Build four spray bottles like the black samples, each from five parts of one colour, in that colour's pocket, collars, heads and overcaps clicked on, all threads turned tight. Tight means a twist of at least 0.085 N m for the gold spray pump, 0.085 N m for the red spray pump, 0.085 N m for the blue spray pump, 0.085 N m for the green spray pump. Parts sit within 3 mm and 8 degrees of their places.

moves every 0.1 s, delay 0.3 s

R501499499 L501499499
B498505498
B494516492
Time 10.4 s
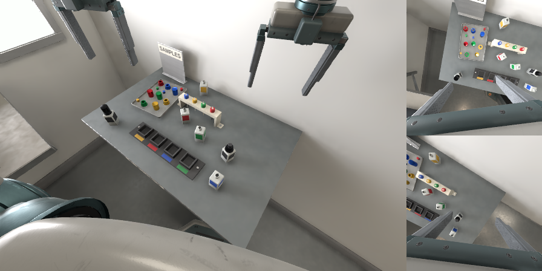C554 R547570339500600500597500475128e619500294 L433565365500600500597500475128e372488305

R499499498 L499499498 B488531485
B484544479
B481551476
B482551476
B484544479
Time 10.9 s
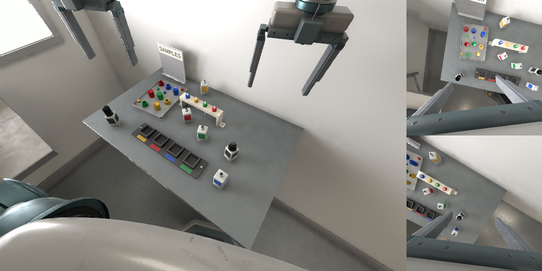C554 R547570339499600500597501475128e619500295 L432565364499600500597501475128e372488304

B489531485
B495514493
hold
hold
hold
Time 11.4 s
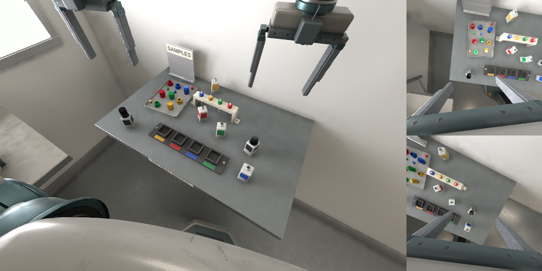C554 R548570339501600500597499475128e622500294 L434565365501600500597499475128e376488305

hold
hold
hold
hold
hold
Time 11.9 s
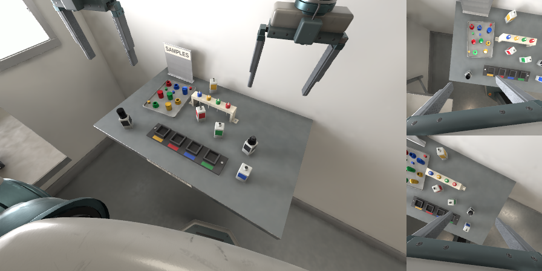C554 R547570339500600500597500475128e619500294 L433565365500600500597500475128e372488305

hold
hold
hold
R505499499
R513498500
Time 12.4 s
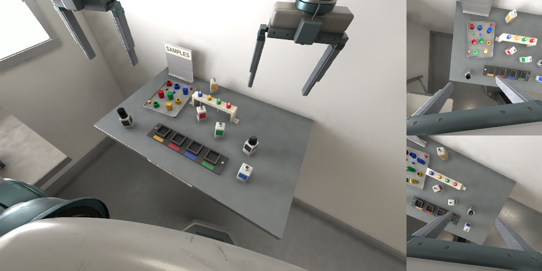C554 R547570339500600500597500475128e619500294 L433565365500600500597500475128e372488305

R526497503
R538496505
R550495507e527510481
R558495508e529510477
R562494509
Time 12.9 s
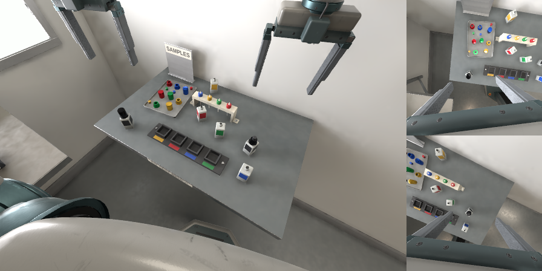C554 R552570340500600500597500475128e622501293 L433565365500600500597500475128e373488305

R563495509
R558497508
R551500507
R540502505
R530504503
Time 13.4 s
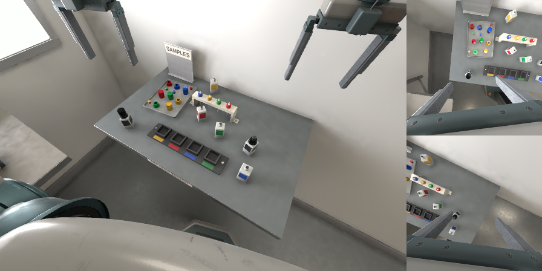C554 R575568344499600500597500475128e633505283 L433565365500600500597500475128e372488305

R518505501e505504496
R510505500
R504503500
hold
hold
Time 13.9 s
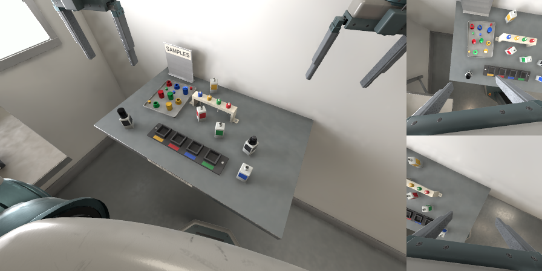C554 R589569346500600500597500475128e639510278 L433565365500600500597500475128e372488305

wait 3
R501499498 L500498498
hold
L501498497
R500499498
hold
L500499499
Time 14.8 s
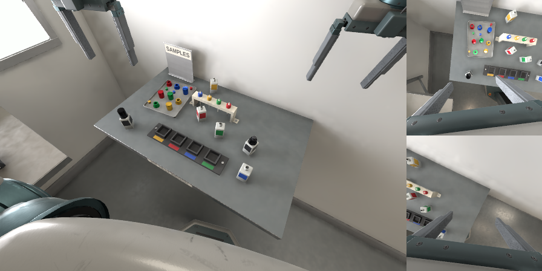C554 R590570346500600500597500475128e640510277 L433565365500600500597500475128e372488305

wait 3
L498499498
L496498497500499500500
L493497497500498500500
L491497496501497499500
L489497496501496499500
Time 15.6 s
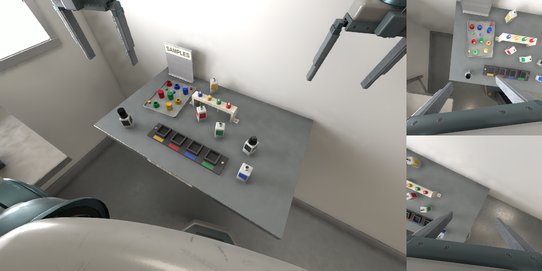C554 R590570346500600500597500475128e640510277 L433565364500600500597500475128e372488305

L487497494501495499500e492502490
L484496493501494499500e491501488
L482496492501494499500e490502486
L481496492501494498500e488504486
L479497491500493498500e486507485
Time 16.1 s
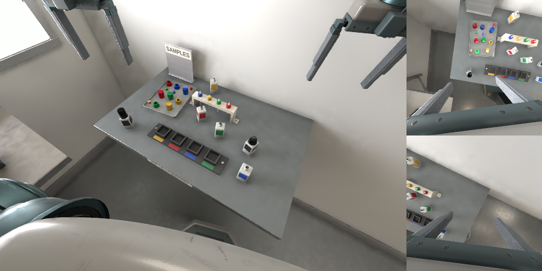C554 R590570346500600500597500475128e640510277 L429564363501600501598499480128e369489302

L478498489500492498500e484508484
L477499488500492497500e483510482
L477500487500492497500e482512481
L478501486500492497500e481514481
L479503485500491496500e481516481
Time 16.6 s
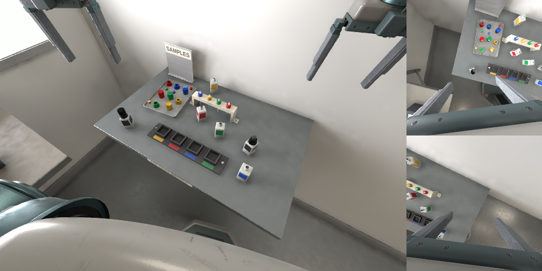C554 R590570346500600500597500475128e640510278 L421563360504600502599496489128e363491295

L480505484499491496500e481518481
L481506483499491495500e481521481
L483508483498492494500e481524482
L485509483498492494500e481526483
L488511483498492494500e482528485
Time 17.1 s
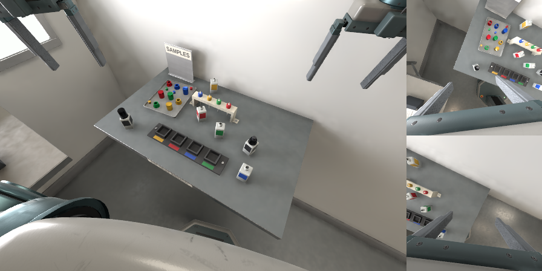C554 R590570346500600500597500475128e640510278 L412564355509600503600491501128e354498286

L492513483498493494500e483530487
L495515484498494493500e484532489
L499516484497495493500e485535492
L502516486497496492500e487536495
L507516486497497492500e489538499
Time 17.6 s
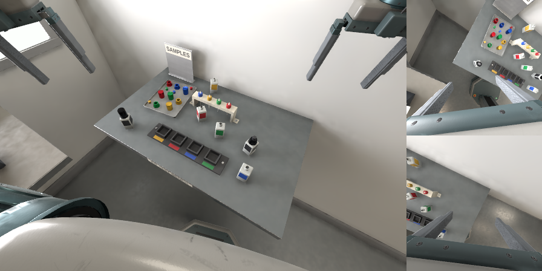C554 R590570346500600500597500475128e640510278 L406568349518598502598482513128e346510278

L510516487497498492500e491537501
L514516488496499493500e493538507
L517516489496499493500e496539512
L521516490496501494500e497541516
L525514491497502494500e498541517
